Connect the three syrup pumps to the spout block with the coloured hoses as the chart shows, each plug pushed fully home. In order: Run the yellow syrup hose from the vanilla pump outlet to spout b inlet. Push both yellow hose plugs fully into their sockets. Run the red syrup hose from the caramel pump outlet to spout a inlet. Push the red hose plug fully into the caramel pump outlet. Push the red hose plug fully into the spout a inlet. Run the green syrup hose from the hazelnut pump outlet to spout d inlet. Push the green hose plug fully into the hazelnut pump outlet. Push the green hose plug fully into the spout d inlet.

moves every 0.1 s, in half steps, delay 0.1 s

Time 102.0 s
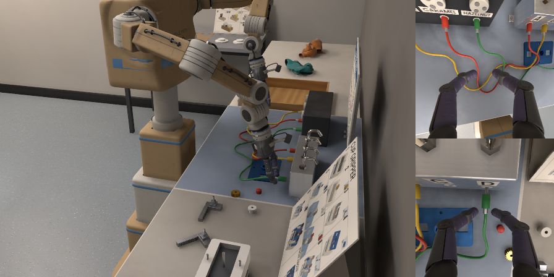C527 R551683542530595491471500404024t500480646i500520646e493580528 L556660639524593471470478407028t500522646i500478647e555567704

hold
L498498499
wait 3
Rt500503499i500495499
Rt500514495i500479492
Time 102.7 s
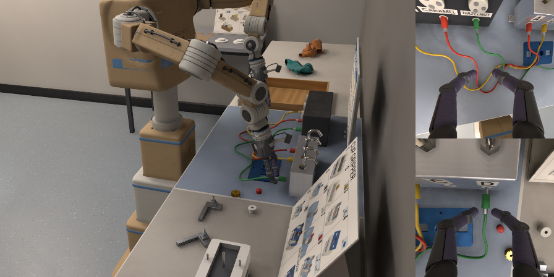C527 R551683542530595491471500404024t500480646i500520646e493580528 L556660638524593471470478407028t500522646i500478647e555567703

Rt500505499i500492498
Rt500516494i500478490
Rt500517492i500476487
R499496504t500511496i500483493
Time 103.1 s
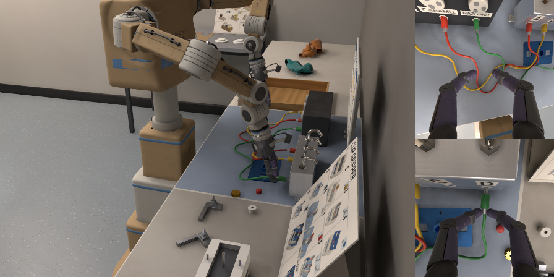C527 R551683542530595491471500404004t500489643i500510644e493580528 L556660638524593471470478407028t500522646i500478647e555567703

Rt500518491i500473485
Rt500528483i500460471
Rt500530481i500458468
R499494502
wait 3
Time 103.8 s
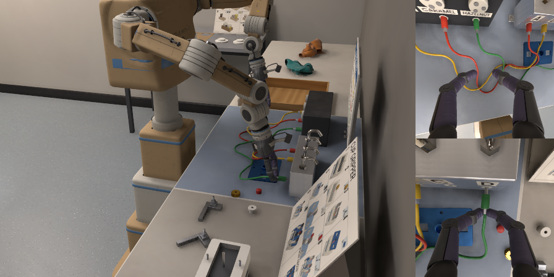C527 R551683542530595491471500404003t500490643i500509644e493580528 L556660638524593471470478407028t500522646i500478647e555567703

hold
R498496501
R500496500
R505496497
R509496497
R511496497
R516494496
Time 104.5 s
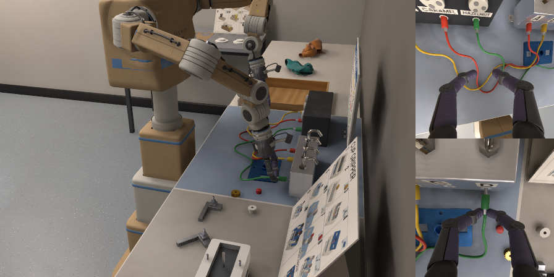C527 R552683542530595491471500404003t500490643i500509644e493581528 L556660639524593471470478407028t500522646i500478647e555567703

R518494495
R521494494
R523494493
R526492491
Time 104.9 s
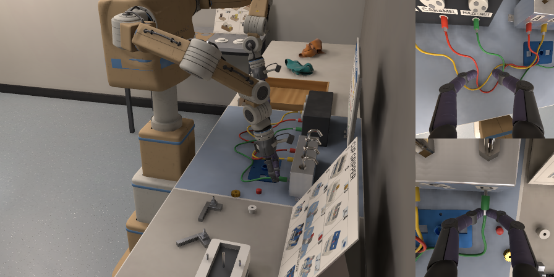C527 R554682541530595491471500404002t500490643i500509644e494581530 L556660639524593471470478407028t500522646i500478647e555567703

R521496494
R516496496
R516494496
hold
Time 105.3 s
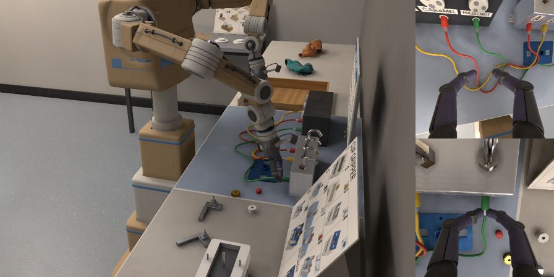C527 R555683541529595491471500404002t500490643i500509644e495581531 L556660639524593471470478407028t500522646i500478647e555567703

hold
R509494499
R504496501
R499496502
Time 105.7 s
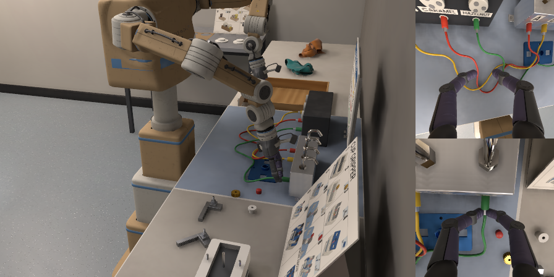C527 R555683541530595491471500404002t500490643i500509644e495581530 L556660638524593471470478407028t500522646i500478647e555568703

R495496503
R495496503
hold
hold
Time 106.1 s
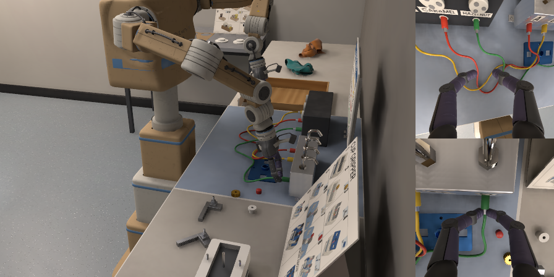C527 R555682541530595491471500404002t500490643i500509644e494581529 L556660638524593471470478407028t500522646i500478647e555567703

Rt500526484i500461473
Rt500513493i500478488
Rt500497501i500501500
Rt500490503i500510503
Rt500489503i500511503
Rt500491502i500511503
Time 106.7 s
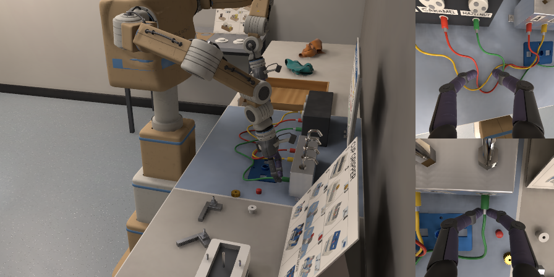C527 R554682541530595491471500404012t500485645i500514645e494581529 L556660638524593471470478407028t500522646i500478647e555567703

Rt500497500i500505501
Rt500501500i500501500
R493494504t500499500i500501500
R481488507
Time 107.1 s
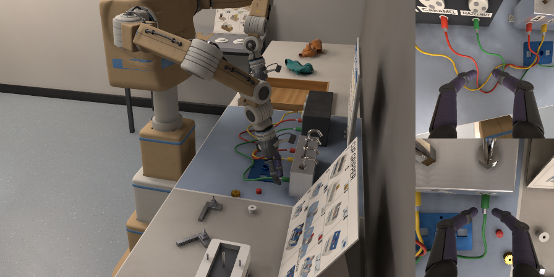C527 R554682541530595491471500404024t500479646i500521647e494580529 L556660638524593471470478407028t500522646i500478647e555567703

R463476512i500501500
R442464520
R430452522
R430446522
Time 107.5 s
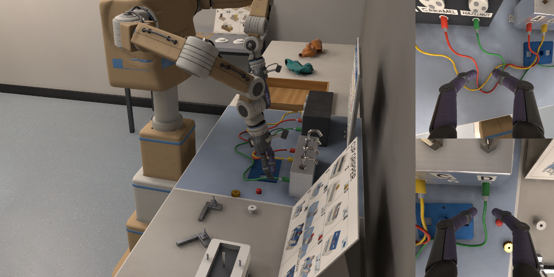C527 R545677544531595491471500404027t500478646i500521647e488575522 L556660638524593471470478407028t500522646i500478647e555567703

R435442522
R439438521
R450442518
R465456512
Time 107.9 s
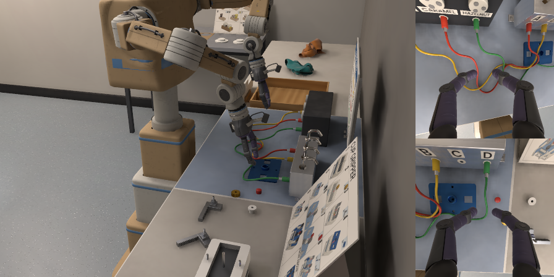C527 R532664548531595491471501404027t500478646i500521647e482567518 L556660638524593471470478407028t500522646i500478647e555567703

R479476506
R490490505
R497496503
R499496502
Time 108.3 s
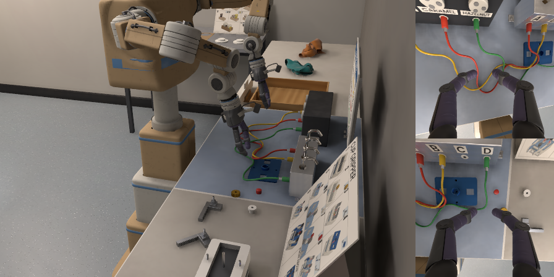C527 R528660549531595491471501404027t500478646i500521647e481565517 L556660638524593471470478407028t500522646i500478647e555567703

hold
hold
hold
hold
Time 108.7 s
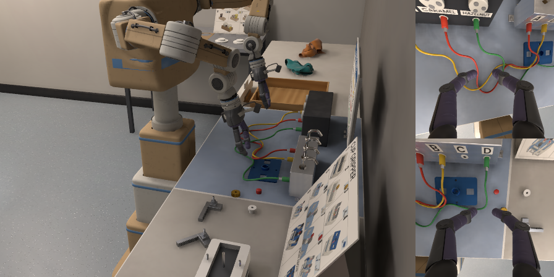C527 R528660549530595491471501404027t500478646i500521647e481565517 L556660638524593471470478407028t500522646i500478647e555567703

hold
hold
hold
hold
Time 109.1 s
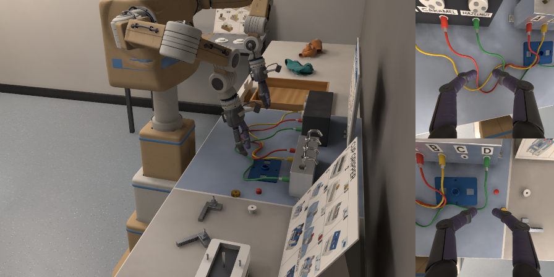C527 R528660549530595491471500404027t500478646i500521647e481565517 L556660638524593471470478407028t500522646i500478647e555567703

hold
hold
hold
hold
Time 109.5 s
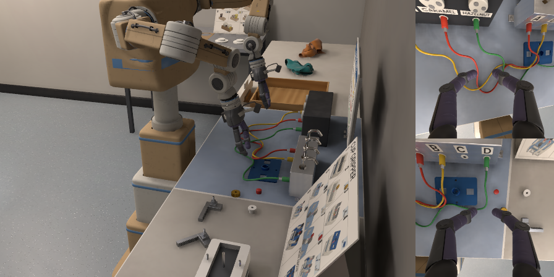C527 R528660549530595491471500404027t500478646i500521647e481565517 L556660638524593471470478407028t500522646i500478647e555567703

done
